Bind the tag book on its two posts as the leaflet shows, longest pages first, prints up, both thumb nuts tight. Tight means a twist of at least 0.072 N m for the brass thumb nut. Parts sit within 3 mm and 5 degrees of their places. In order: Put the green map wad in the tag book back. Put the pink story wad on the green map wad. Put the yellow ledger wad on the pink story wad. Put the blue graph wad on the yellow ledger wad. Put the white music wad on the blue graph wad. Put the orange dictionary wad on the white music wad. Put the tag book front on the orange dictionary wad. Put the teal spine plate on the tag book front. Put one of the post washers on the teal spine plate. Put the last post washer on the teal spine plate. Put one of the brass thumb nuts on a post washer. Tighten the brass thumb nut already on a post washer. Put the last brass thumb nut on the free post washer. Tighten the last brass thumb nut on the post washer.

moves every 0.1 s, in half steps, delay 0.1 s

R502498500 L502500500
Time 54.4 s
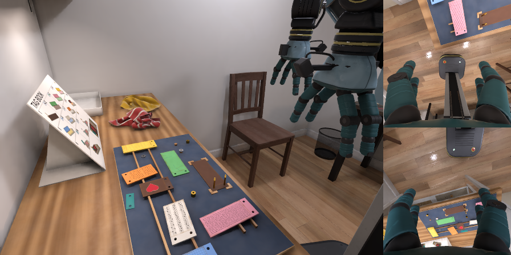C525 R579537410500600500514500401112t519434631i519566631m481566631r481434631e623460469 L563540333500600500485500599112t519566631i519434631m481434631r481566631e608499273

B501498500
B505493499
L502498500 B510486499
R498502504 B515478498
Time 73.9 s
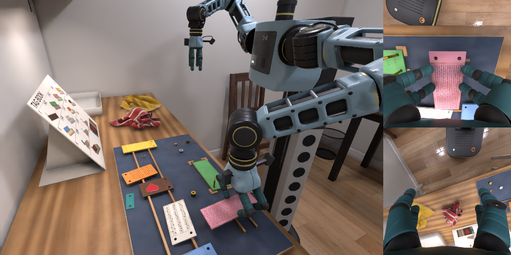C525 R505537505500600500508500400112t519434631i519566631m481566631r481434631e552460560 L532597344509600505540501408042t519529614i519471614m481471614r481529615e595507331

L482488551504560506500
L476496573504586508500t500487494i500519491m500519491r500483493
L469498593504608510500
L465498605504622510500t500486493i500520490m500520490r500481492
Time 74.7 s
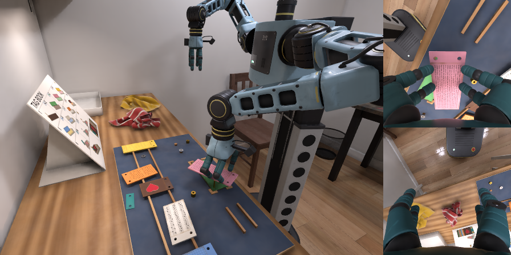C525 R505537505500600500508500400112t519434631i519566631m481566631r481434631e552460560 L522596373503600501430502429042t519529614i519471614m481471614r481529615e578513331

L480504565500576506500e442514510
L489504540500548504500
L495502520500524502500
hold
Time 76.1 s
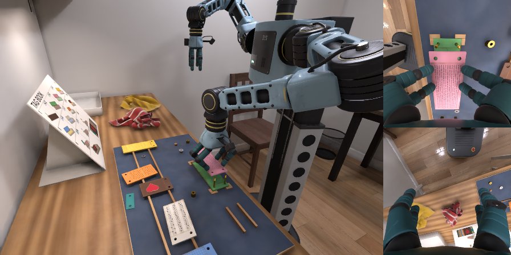C525 R505537505500600500508500400112t519434631i519566631m481566631r481434631e552460560 L519596381500600500409500458042t519529614i519471614m481471614r481529615e571515332

L511502480500500502500
L513502480
L508504486
L506508494
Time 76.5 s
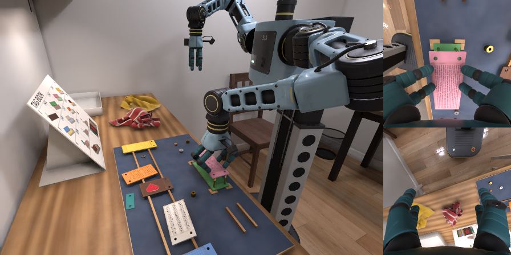C525 R505537505500600500508500400112t519434631i519566631m481566631r481434631e552460560 L520597378499600500409499458042t519529614i519471614m481471614r481529615e574514331

L502514498
L502518500
L502518500
L502514500t500485493i500520489m500520489r500482493
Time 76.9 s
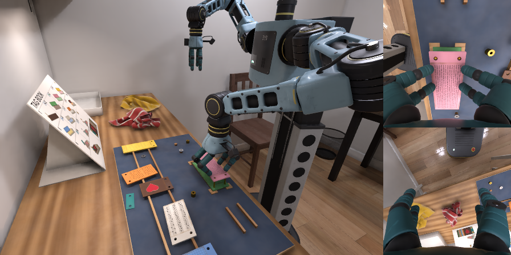C525 R505537505500600500508500400112t519434631i519566631m481566631r481434631e552460560 L520599378499600500409500458042t519529614i519471614m481471614r481529615e574515332

hold
hold
L502500502
hold
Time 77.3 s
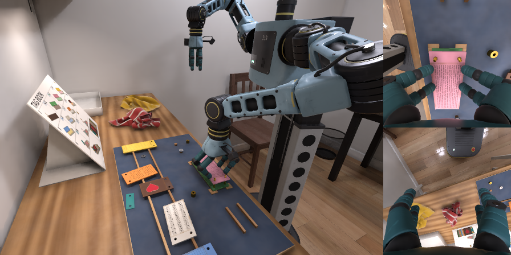C525 R505537505500600500508500400112t519434631i519566631m481566631r481434631e552460560 L520601378499600500409499458042t519529614i519471614m481471614r481529615e573515332

hold
L502506502
L502514500
L502524500
L502528500
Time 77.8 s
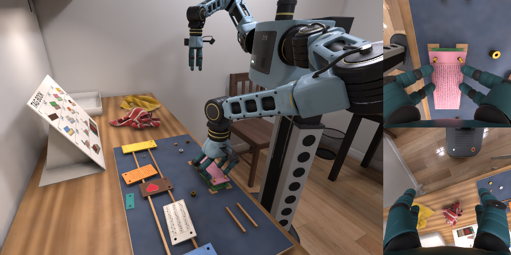C525 R505537505500600500508500400112t519434631i519566631m481566631r481434631e552460560 L520603378499600500409500458042t519529614i519471614m481471614r481529615e573516332

L502522500
L502512502
hold
Lt500489495i500516493m500516493r500486496
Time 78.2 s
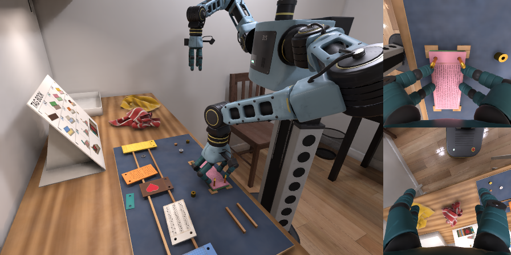C525 R505537505500600500508500400112t519434631i519566631m481566631r481434631e552460560 L520606378499600500409499458042t519529614i519471614m481471614r481529615e572517332

Lt500496499i500506498m500506498r500495499
Lt500502502i500498502m500498502r500502502
Lt500503502i500497502m500497502r500503502
hold
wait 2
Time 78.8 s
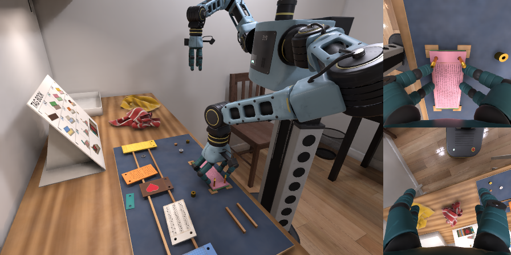C525 R505537505500600500508500400112t519434631i519566631m481566631r481434631e552460560 L520606378499600500409499458047t519532616i519469616m481469616r481531617e572517332

L500498500
L500488500r500502501
L502474500
L502452502r500500499
L498440504500498500500
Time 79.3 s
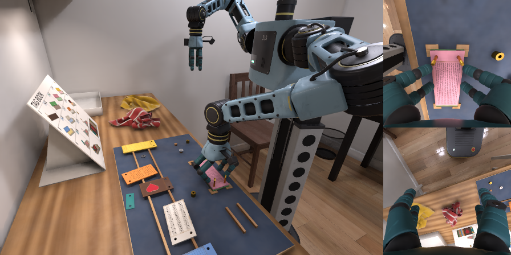C525 R505537505500600500508500400112t519434631i519566631m481566631r481434631e552460560 L520602378499600500409499458047t519532616i519469616m481469616r481533617e573516332

L486446514500488500500i500499501m500499501r500500499
L467462527500476500500i500499500m500499500
L440480546500458500500i500499500m500499500
L416490563500442500500e397516531
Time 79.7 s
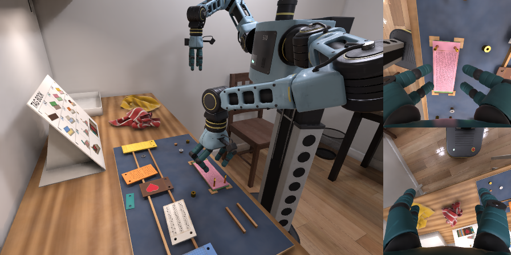C525 R505537505500600500508500400112t519434631i519566631m481566631r481434631e552460560 L515595381499600500415499448048t519532616i519468616m481468616r481532616e569515333

L397496579502428500500
L389498588502422500500
L385498594502418502500
L383498596502416502500
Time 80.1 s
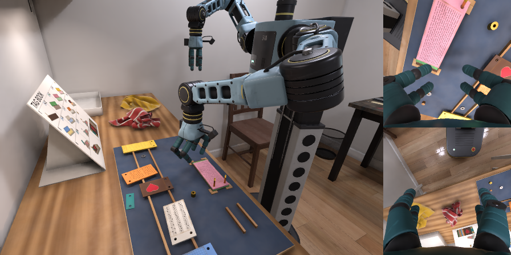C525 R505537505500600500508500400112t519434631i519566631m481566631r481434631e552460560 L497595395500600500445500416049t519532616i519467616m481467616r481532616e548519342

L381498594502414502500
L381498594502414502500
L381498594502416504500
L383498594504416504500
